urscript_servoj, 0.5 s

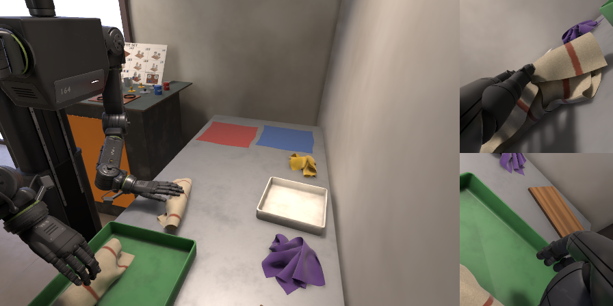R joints 84 95 -119 123 38 -36 55, 381 -392 942, -5 0 -100, 100 0 -5, 81, tips 13 -11 103, 17 89 104, 4 90 105, -11 90 102, -24 88 86. L joints -3 -1 -61 82 -72 -72 92, 373 -45 806, 49 11 -86, -84 -20 -50, 26, tips 47 -87 63, 23 -122 80, 4 -129 85, -15 -122 82, -33 -103 72. Torso joints 829. Base. Camera 755 -643 1383, -22 85 -48, 97 26 3
servoj([1.4631, 1.6512, -2.0740, 2.1467, 0.6594, -0.6274, 0.9628]) # right
rq_move(0) # right
set_thumb([0.013, -0.011, 0.103]) # right
set_index([0.017, 0.089, 0.104]) # right
set_middle([0.004, 0.090, 0.105]) # right
set_ring([-0.011, 0.090, 0.102]) # right
set_little([-0.024, 0.088, 0.086]) # right
servoj([-0.0592, -0.0217, -1.0563, 1.4312, -1.2640, -1.2597, 1.6107]) # left
rq_move(173) # left
set_thumb([0.047, -0.087, 0.063]) # left
set_index([0.023, -0.122, 0.080]) # left
set_middle([0.004, -0.129, 0.085]) # left
set_ring([-0.015, -0.122, 0.082]) # left
set_little([-0.033, -0.103, 0.072]) # left
set_torso([0.829])
set_base([0.000, 0.000, 0.0000])

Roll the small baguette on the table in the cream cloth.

set_thumb([0.013, -0.012, 0.103]) # right
set_index([0.017, 0.090, 0.105]) # right
set_middle([0.003, 0.090, 0.105]) # right
set_little([-0.024, 0.089, 0.085]) # right
servoj([-0.0606, -0.0167, -1.0538, 1.4351, -1.2604, -1.2568, 1.6101]) # left
rq_move(178) # left
set_thumb([0.047, -0.087, 0.062]) # left
set_index([0.022, -0.118, 0.084]) # left
set_middle([0.004, -0.128, 0.086]) # left
set_ring([-0.015, -0.121, 0.082]) # left
